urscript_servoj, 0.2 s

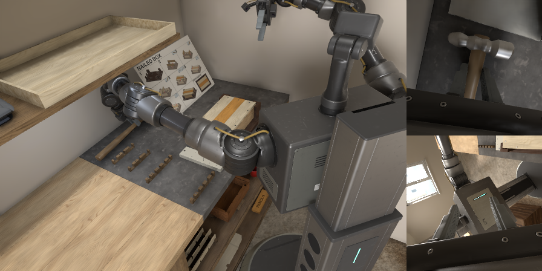R joints 123 7 -104 52 -3 106 4, 485 12 1213, -69 48 -53, 42 -33 -85, 54. L joints 104 42 -127 34 -65 48 -134, 659 543 835, 26 -31 -91, -73 -69 3, 24. Torso joints 561. Base. Camera -491 479 1589, 77 -17 -62, -28 -96 -9
servoj([2.1385, 0.1222, -1.8137, 0.9012, -0.0497, 1.8483, 0.0679]) # right
rq_move(130) # right
servoj([1.8157, 0.7272, -2.2091, 0.5966, -1.1408, 0.8307, -2.3409]) # left
rq_move(200) # left
set_torso([0.561])
set_base([0.000, 0.000, 0.0000])

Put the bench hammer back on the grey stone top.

servoj([2.1392, 0.1245, -1.8129, 0.9061, -0.0501, 1.8459, 0.0679]) # right
servoj([1.7863, 0.7194, -2.2088, 0.5822, -1.1208, 0.8379, -2.3291]) # left
rq_move(255) # left
set_base([0.000, 0.000, -0.0006])
